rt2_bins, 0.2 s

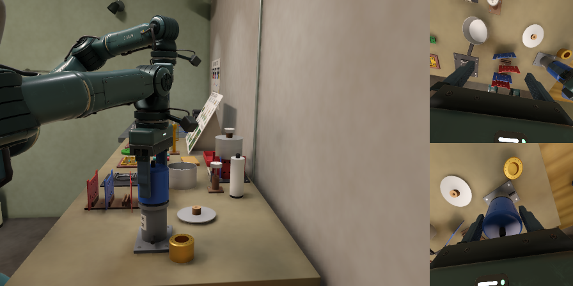R 484 -87 963, 0 -1 -100, -31 -95 1, 74. L 495 154 1093, 0 0 -100, 0 -100 0, 110. Base. Camera 541 -732 1181, 10 98 -20, 99 -10 2

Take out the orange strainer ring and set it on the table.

0 128 128 128 128 128 52 84 128 128 128 128 128 128 0 128 128 128
